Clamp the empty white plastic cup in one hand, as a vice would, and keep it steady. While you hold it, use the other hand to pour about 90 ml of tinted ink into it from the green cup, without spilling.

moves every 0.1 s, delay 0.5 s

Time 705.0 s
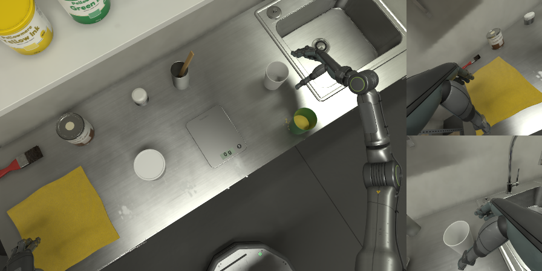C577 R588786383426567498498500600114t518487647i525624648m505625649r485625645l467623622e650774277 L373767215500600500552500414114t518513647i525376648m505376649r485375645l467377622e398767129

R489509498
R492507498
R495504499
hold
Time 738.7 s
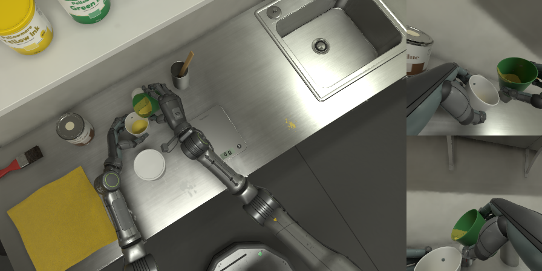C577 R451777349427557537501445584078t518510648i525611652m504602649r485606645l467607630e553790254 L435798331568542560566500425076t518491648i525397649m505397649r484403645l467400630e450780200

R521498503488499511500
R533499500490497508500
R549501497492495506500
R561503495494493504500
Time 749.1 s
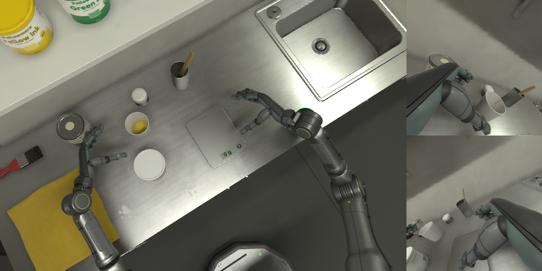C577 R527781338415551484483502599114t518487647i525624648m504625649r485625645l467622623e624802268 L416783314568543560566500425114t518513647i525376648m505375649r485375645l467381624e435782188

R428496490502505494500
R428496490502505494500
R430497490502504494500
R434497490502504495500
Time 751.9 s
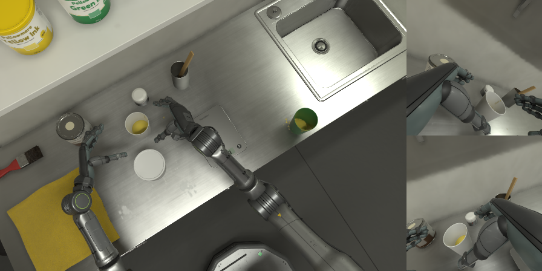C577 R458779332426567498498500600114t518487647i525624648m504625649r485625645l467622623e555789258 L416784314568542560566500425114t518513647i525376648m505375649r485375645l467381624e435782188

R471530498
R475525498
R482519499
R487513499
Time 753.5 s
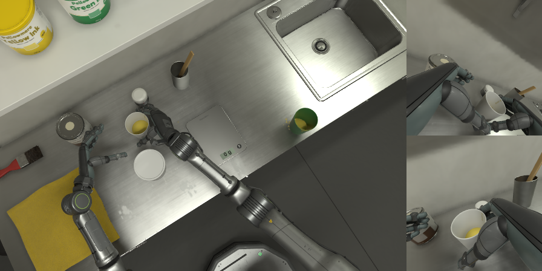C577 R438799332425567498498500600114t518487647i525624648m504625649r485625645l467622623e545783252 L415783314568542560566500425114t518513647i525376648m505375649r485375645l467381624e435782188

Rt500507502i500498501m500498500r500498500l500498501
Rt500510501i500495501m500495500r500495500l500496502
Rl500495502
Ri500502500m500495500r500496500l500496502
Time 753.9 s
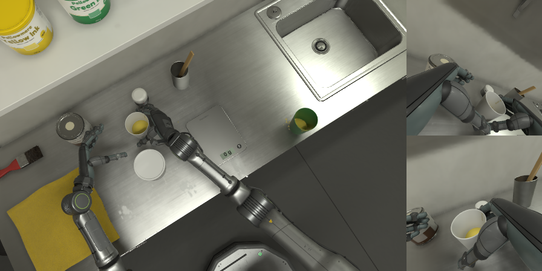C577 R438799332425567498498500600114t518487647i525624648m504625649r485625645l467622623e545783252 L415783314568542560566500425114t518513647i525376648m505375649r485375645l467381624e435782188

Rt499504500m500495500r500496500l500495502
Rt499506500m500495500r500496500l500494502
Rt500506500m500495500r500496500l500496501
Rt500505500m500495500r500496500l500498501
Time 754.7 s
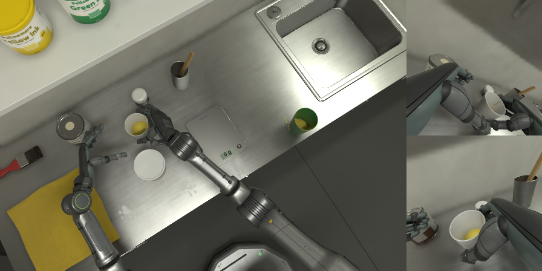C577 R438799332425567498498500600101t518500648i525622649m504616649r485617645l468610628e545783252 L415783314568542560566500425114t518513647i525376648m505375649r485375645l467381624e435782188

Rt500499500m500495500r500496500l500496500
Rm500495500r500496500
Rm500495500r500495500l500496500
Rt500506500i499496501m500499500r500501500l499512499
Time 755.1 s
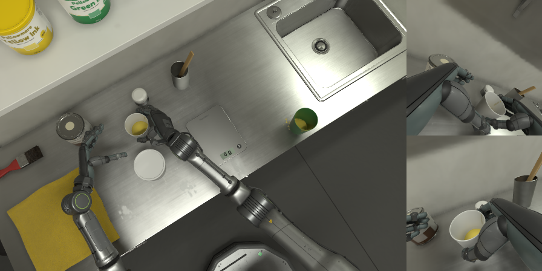C577 R438799332425567498498500600092t518506648i525622649m504610649r485612645l468603630e545783252 L415783314568542560566500425114t518513647i525376648m505375649r485375645l467381624e435782188

Rt501514500i499492502m500499500
Rt501521499i499489502m500497499l500510498
Rt501517499m500494499
Ri500493501m501488499r500499500l500501500
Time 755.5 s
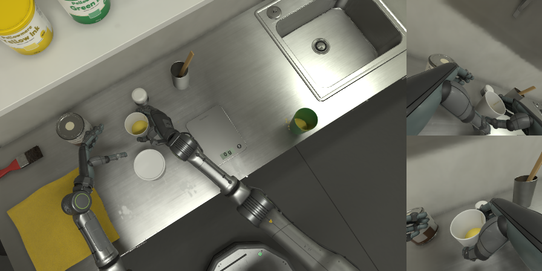C577 R438799332425567498498500600088t518507648i525622649m505603649r486606645l468597630e545783252 L415783314568542560566500425114t518513647i525376648m505375649r485375645l467381624e435782188

Rt500514499m501486499r500497500l500501500
hold
Rt500515498i500497500
hold
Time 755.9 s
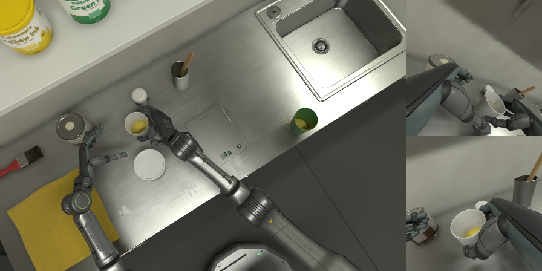C577 R438799332425567498498500600077t518515648i524613651m504607649r485608645l467607630e545783252 L415783314568542560566500425114t518513647i525376648m505375649r485375645l467381624e435782188

hold
hold
hold
R502498498
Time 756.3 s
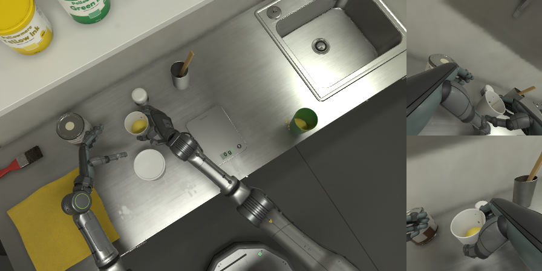C577 R438799332425567498498500600076t518514648i525610651m505605649r486606645l468607630e545783252 L415783314568542560566500425114t518513647i525376648m505375649r485375645l467381624e435782188

hold
hold
hold
hold
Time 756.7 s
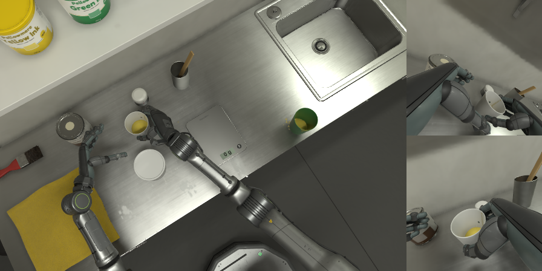C577 R438799332425567498498500600075t518514648i525610651m505605649r486605645l468607630e545783252 L415783314568542560566500425114t518513647i525376648m505375649r485375645l467381624e435782188

hold
hold
hold
hold
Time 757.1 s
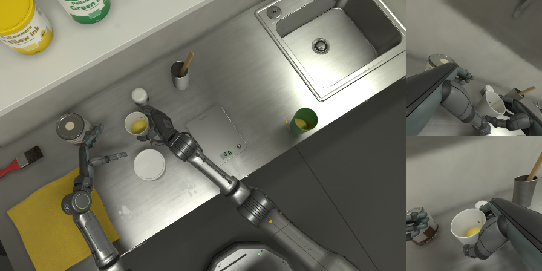C577 R438799332425567498498500600075t518514648i525610651m505605649r486605645l468607630e545784252 L415783314568542560566500425114t518513647i525376648m505375649r485375645l467381624e435782188

R502489499
R503480499
R506469501
R513465503
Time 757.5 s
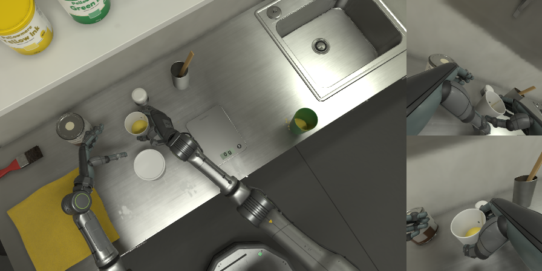C577 R438799332425567498498500600075t518514648i525610651m505605649r486605645l468607630e545784252 L415783314568542560566500425114t518513647i525376648m505375649r485375645l467381624e435782188

R526468509
R540474514
R554484520
R563490523500500500500t499516498
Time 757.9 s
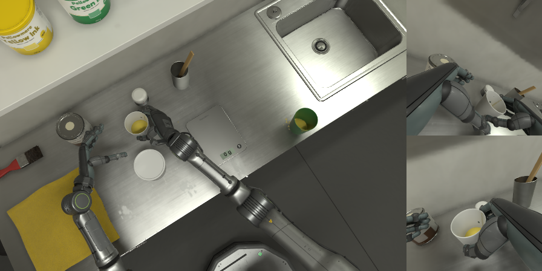C577 R438797332425566498498500600075t518514648i524610651m505605649r486605645l468607630e545783252 L415784314568542560566500425114t518513647i525376648m505375649r485375645l467381624e435782188

R568496525
R570498525
R570499525
R570499525
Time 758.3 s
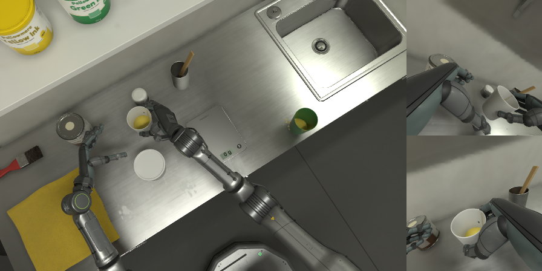C577 R445787334425567499498500600075t518514648i524610651m505605649r486605645l468607630e548783256 L415783314568542560566500425114t518513647i525376648m505375649r485375645l467381624e435782188

R569499525
R569499525
R569498525
R569499525
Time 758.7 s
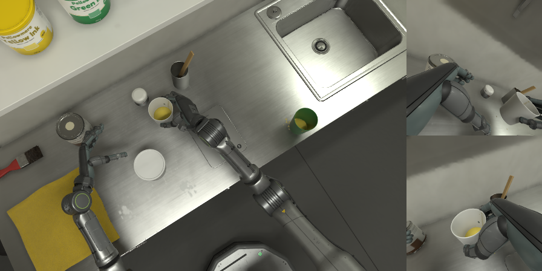C577 R468785343425567499499500600075t517515648i524610651m505606649r486605645l468607630e566791264 L416783314568542560566500425114t518513647i525376648m505375649r485375645l467381624e435782188

R569498525
R569498525
R569498525
R568498525
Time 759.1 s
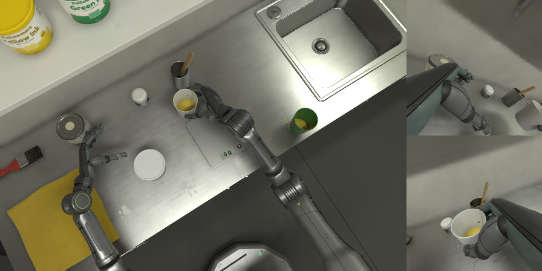C577 R488785350425567499498500600075t517515648i524610651m505606649r486605645l468607630e580793268 L416783314568542560566500425114t518513647i525376648m505375649r485375645l467381624e435782188

R568499525
R568499525
R568498524
R568498524
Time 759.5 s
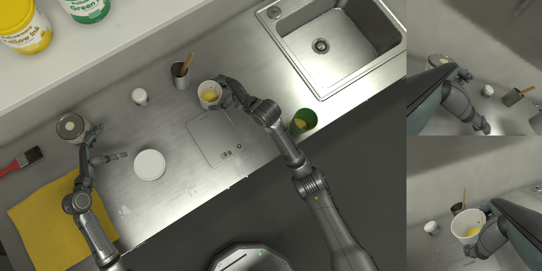C577 R510785358425567499498500600075t517515648i524610651m505606649r486605645l468607630e599793274 L416783314568542560566500425114t518513647i525376648m505375649r485375645l467381624e435782188

R568498524500501500500
R567499524
R564502523
R559507521
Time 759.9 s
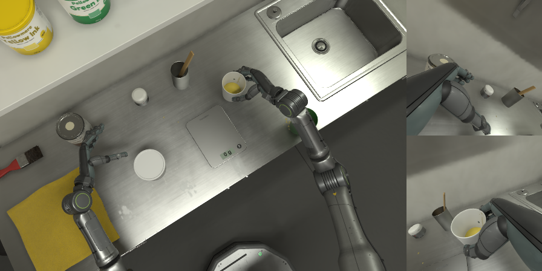C577 R533786366425567498498500600075t517515648i524610651m505606649r486605645l468607630e617789277 L416783314568542560566500425114t518513647i525376648m505375649r485375645l467381624e435782188

R548516517
R535523511t501515498
R519526506
R508524502
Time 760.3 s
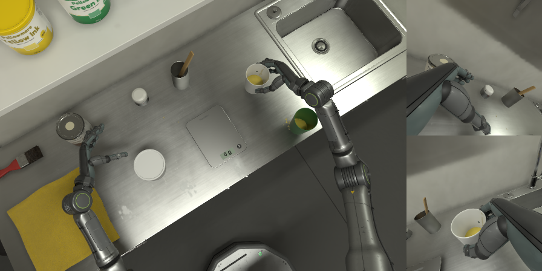C577 R558786375425566499498500600075t517515648i524610651m505606649r486605645l468607630e636782278 L416783315568543560566500425114t518513647i525376648m505375649r485375645l467381624e435782188

R502519499
R500514498
R500508497
R500503498
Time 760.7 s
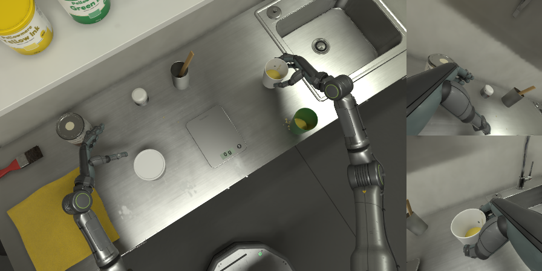C577 R573792381425566499498500600075t517515648i524610651m505606649r486605645l468607630e642780277 L416783314568543560566500425114t518513647i525376648m505375649r485375645l467381624e435782188

hold
hold
hold
hold
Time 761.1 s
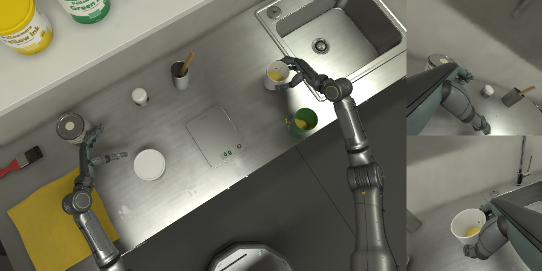C577 R575799382425566499499500600075t518515648i524610651m505606649r486605645l468607630e642783276 L416783315568543560566500425114t518513647i525376648m505375649r485375645l467381624e435782188

R499498498
R498498498
hold
hold
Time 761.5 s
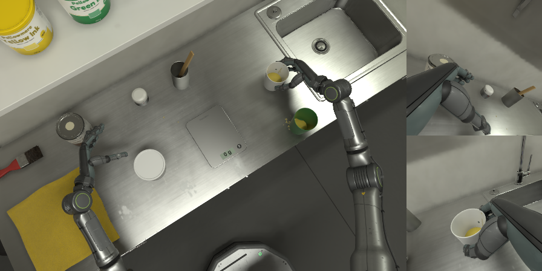C577 R575799382425567499499500600075t518515648i524610651m505606649r486605645l468607630e642783276 L416783314568543560566500425114t518513647i525376648m505375649r485375645l467381624e435782188

hold
hold
hold
R499499498t500511499i500499500m500491499
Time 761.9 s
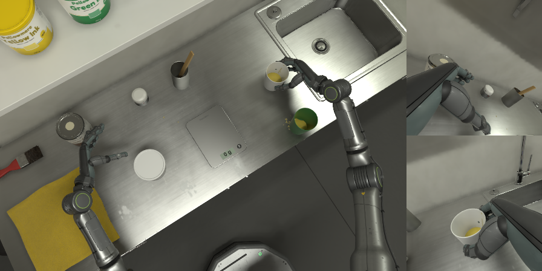C577 R574799382425567499499500600075t518515648i525610651m505606649r486605645l468607630e642783276 L416783314568543560566500425114t518513647i525376648m505375649r485375645l467381624e435782188

Rt500503500m500497500l500501500
Rt500499500i500501500m500501500
Rr500501500
R500498498i500502500m500501500r500502500l500501500
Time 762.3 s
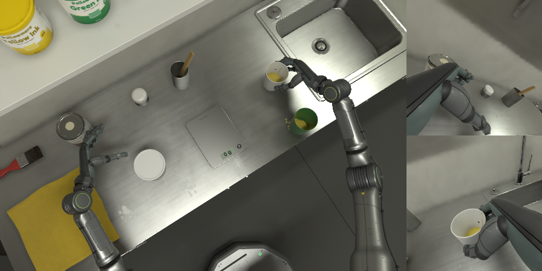C577 R574799382425567499499500600075t518515648i525610651m505606649r486605645l468607630e642783276 L416783314568543560566500425114t518513647i525376648m505375649r485375645l467381624e435782188

Rt500499500m500501500l500502499
Rt500497500i500502501m500503500r500504500l500503499
Rt500490500i500505500m500507500r500507500l500507497
Rt500484500i500509498m500509500r500510500l499508497
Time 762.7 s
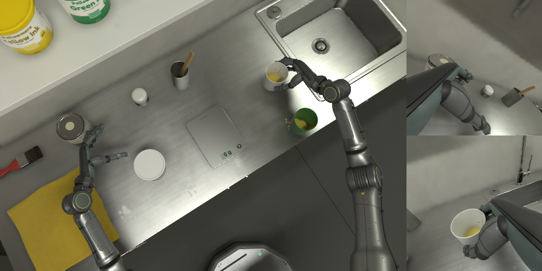C577 R574799382425567499499500600077t518513648i525610651m504606649r486605645l468607630e641783276 L416783314568543560566500425114t518513647i525376648m505375649r485375645l467381624e435782188

Rt500483501i500508498m500510500r500511500l499509496
Rt500486500i500507498m500510500r500511500l499511495
Rt500491499m500508500r500508500
Rl499507497
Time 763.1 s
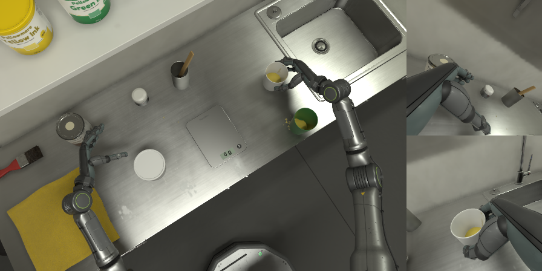C577 R574799382425567499499500600081t518512648i525613651m504608649r485607645l468607630e642783276 L416783314568543560566500425114t518513647i525376648m505375649r485375645l467381624e435782188

hold
hold
hold
hold
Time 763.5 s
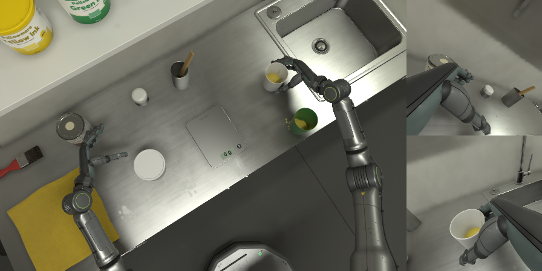C577 R574799382425567499499500600112t517492648i525622649m504620649r485621645l467617626e642783276 L416783314568543560566500425114t518513647i525376648m505375649r485375645l467381624e435782188

Rl500499501
R501497498
R505494498l501500500
R511489499l500501500
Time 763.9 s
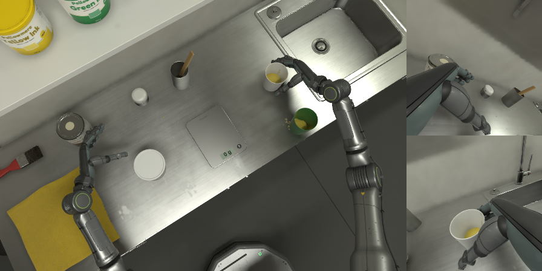C577 R574799382425567499499500600114t517488647i525624648m504625649r485625645l466623622e642783276 L416783314568543560566500425114t518513647i525376648m505375649r485375645l467381624e435782188

R519481499
R526474499
R533466499
R538461499
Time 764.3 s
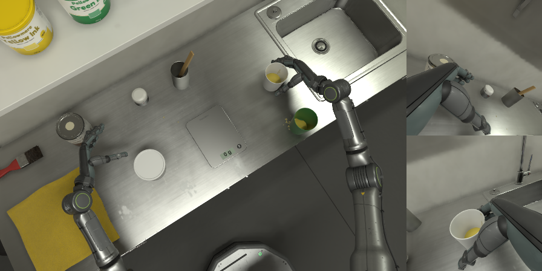C577 R574799382425567499499500600114t517488647i525624648m504625649r485625645l466622623e642783276 L416783314568543560566500425114t518513647i525376648m505375649r485375645l467381624e435782188

R540457500
R540456499
R536458500
R531463499
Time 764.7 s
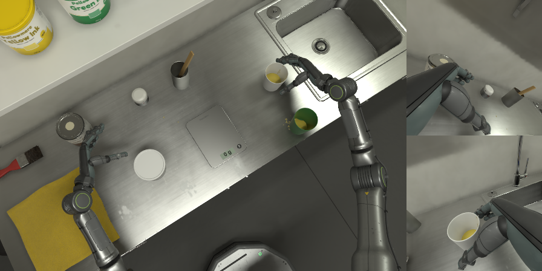C577 R579795382425567499499500600114t517488647i525624648m504625649r485625645l466623622e646780276 L416783315568542560566500425114t518513647i525376648m505375649r485375645l467381624e435782188

R523471499
R517479499
R510487498
hold
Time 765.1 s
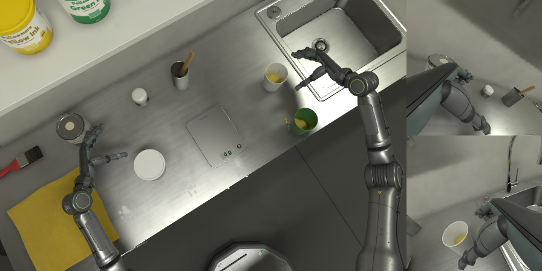C577 R592782382425567499499500600114t517488647i525624648m504625649r485625645l466623622e654772276 L416783314568542560566500425114t518513647i525376648m505375649r485375645l467381624e435782188

R501496498
hold
hold
hold
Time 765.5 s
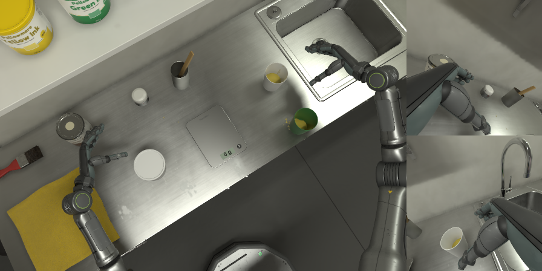C577 R601772382425567499499500600114t517488647i525624648m504625649r485625645l466623622e659764276 L416783314568543560566500425114t518513647i525376648m505375649r485375645l467381624e435782188

hold
hold
hold
hold
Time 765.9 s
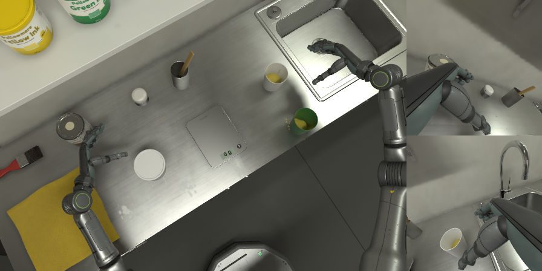C577 R602771382425567499499500600114t517488647i525624648m504625649r485625645l466623622e660763276 L416783314568543560566500425114t518513647i525376648m505375649r485375645l467381624e435782188

hold
hold
hold
hold
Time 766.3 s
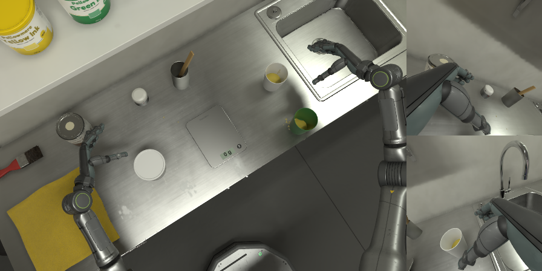C577 R602771382425567499499500600114t517488647i525624648m504625649r485625645l466623622e660763276 L416783314568543560566500425114t518513647i525376648m505375649r485375645l467381624e435782188

hold
hold
hold
hold
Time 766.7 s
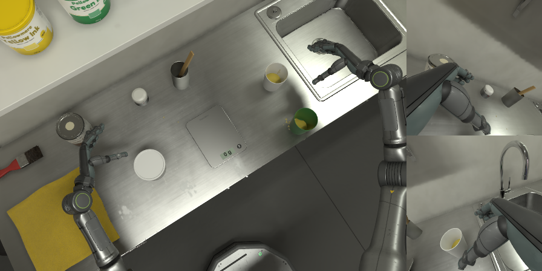C577 R602771382425567499499500600114t517488647i525624648m504625649r485625645l466623622e660763276 L416783314568543560566500425114t518513647i525376648m505375649r485375645l467381624e435782188

hold
hold
hold
hold
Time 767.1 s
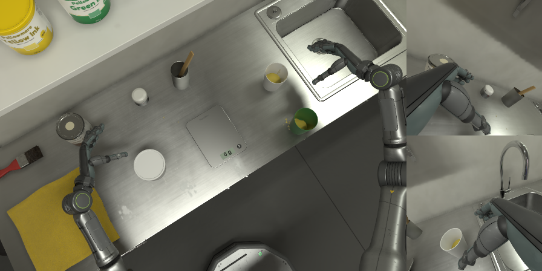C577 R602771382425567499499500600114t517488647i525624648m504625649r485625645l466623622e660763276 L416783314568543560566500425114t518513647i525376648m505375649r485375645l467381624e435782188

done
